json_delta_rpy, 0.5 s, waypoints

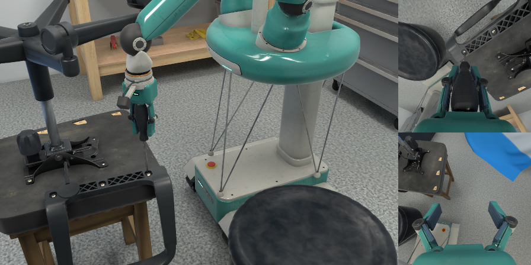R 458 -298 907, 65 12 -75, 19 -98 1, 96. L 586 339 742, 1 0 -100, 76 -65 1, 29. Camera 794 1208 1284, -32 -78 -53, -92 39 -1

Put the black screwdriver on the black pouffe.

{"right": {"position": {"x": -0.2, "y": -0.2, "z": -0.1}}, "left": {"position": {"x": -76.0, "y": 32.9, "z": 3.7}, "rotation": {"roll": 5.7, "pitch": 8.3, "yaw": 10.0}, "grip": 0.00}}
